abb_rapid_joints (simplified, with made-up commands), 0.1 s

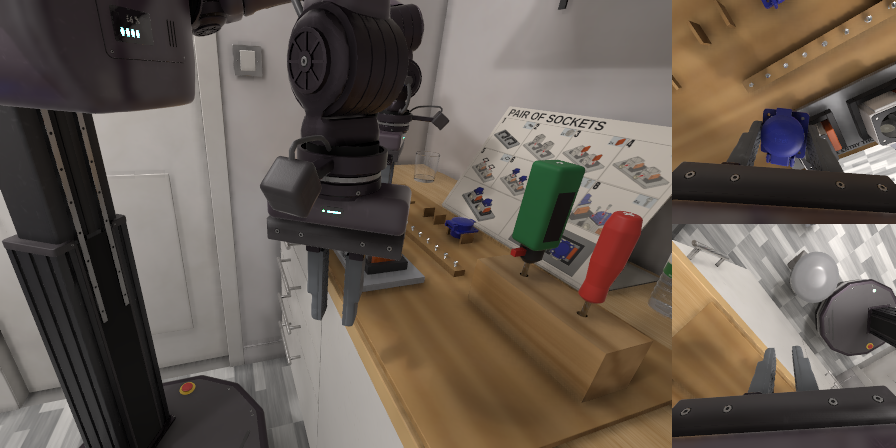R joints 105 47 -116 106 -73 5 60, 467 -223 116, 1 0 -100, -100 5 -1, 19. L joints 111 34 -127 101 -64 12 -30, 484 190 108, -1 4 -100, -7 -100 -4, 50. Torso joints 836. Base. Camera 512 -476 317, -17 90 -41, 98 21 5
T_ROB_R: MoveAbsJ [104.5,47.1,-115.8,105.6,-72.7,4.9,60.2], v10, fine, tool0;
T_ROB_R: g_MoveTo 18.7;
T_ROB_L: MoveAbsJ [111.0,33.8,-127.4,101.0,-64.3,11.5,-29.7], v10, fine, tool0;
T_ROB_L: g_MoveTo 49.9;
Set_torso [836.3];
Set_base [0.0,0.0,0.0];

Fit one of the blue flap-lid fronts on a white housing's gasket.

T_ROB_R: MoveAbsJ [104.5,47.0,-115.8,105.6,-72.6,4.8,60.2], v10, fine, tool0;
T_ROB_L: MoveAbsJ [108.7,40.2,-126.4,99.3,-61.3,6.3,-53.3], v300, fine, tool0;
T_ROB_L: g_MoveTo 46.6;
Set_base [-0.1,0.0,0.0];
